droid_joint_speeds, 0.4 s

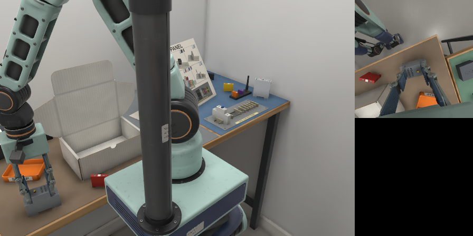R joints -48 20 1 129 0 31 58, 270 277 66, 0 0 -100, 15 99 0, 43. Torso joints 430. Base. Camera -419 376 617, 67 -56 -49, -65 -76 0

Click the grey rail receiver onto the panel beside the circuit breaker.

[0.00, -0.10, 0.00, -0.01, 0.00, 0.11, 0.00, 0.76, 0.000, 0.000, 0.000, 0.000]
